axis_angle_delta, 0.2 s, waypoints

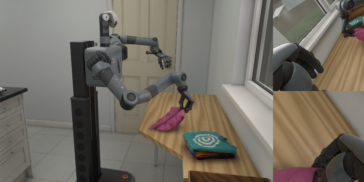R 576 -28 113, -30 -12 -95, 88 35 -32, 0, tips 14 45 121, 24 56 125, 6 58 126, -13 49 121. L 391 453 307, 25 -23 -94, -69 64 -34, 35, tips 16 -21 124, 26 -73 125, 6 -73 125, -15 -73 121. Base. Camera 626 -1461 614, -23 94 -26, 97 24 0

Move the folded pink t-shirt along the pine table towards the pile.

right position: 0.4 0.1 -0.4; rotation: 0.00 1.00 0.04 0.2; thumb: 0.9 3.0 -1.7; index: -0.2 -2.5 -1.3; middle: 0.0 -1.5 -0.7; ring: 0.0 0.0 0.0
left position: 0.0 0.0 0.0; gripper: 3.5; thumb: 0.0 0.0 0.0; index: 0.0 0.1 0.0; middle: 0.0 0.0 0.0; ring: 0.0 0.0 0.0
base: 0.0 0.0 0.0
